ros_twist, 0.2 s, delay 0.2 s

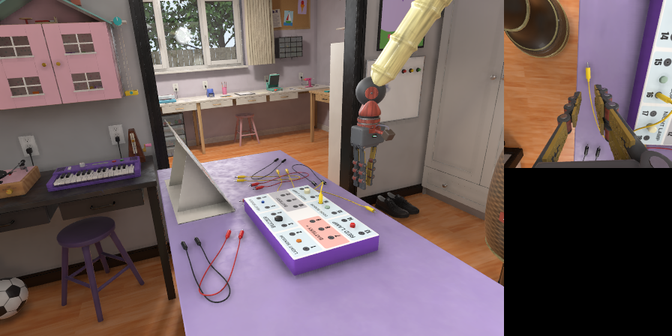R 528 -200 94, 0 0 -100, 95 33 0, 26. Base. Camera 963 677 490, -8 -94 -34, -99 11 -6

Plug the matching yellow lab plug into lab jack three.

twist: {linear: {x: -0.012, y: 0.046, z: -0.149}, angular: {x: 0.00, y: 0.00, z: 0.00}}
gripper: {position: 0.026}
cmd_vel: {linear: {x: 0.000, y: 0.000}, angular: {z: 0.00}}
